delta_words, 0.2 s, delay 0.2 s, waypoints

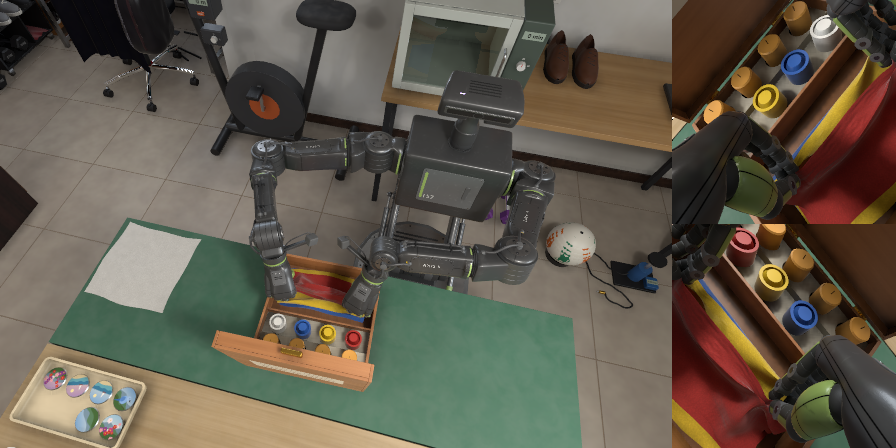R -110 1040 452, 6 96 28, 14 27 -95, 0, tips 15 38 123, 21 49 125, 3 44 124, -12 47 122, -27 49 109. L 64 1035 412, 5 97 23, 53 -22 82, 0, tips 18 -38 122, 21 -50 125, 7 -46 125, -13 -47 121, -28 -49 109. Base. Camera 1864, 1 84 54, 100 -1 0

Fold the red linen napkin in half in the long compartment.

R left 2 down 5 near 10 tipnear 6 tipleft 1t503527487i497480490m502493496r500500500l500500500 L left 2 down 5 near 11 tipnear 7 tipleft 2t501476489i498516492m497509495r500500500l500500500 B500500500
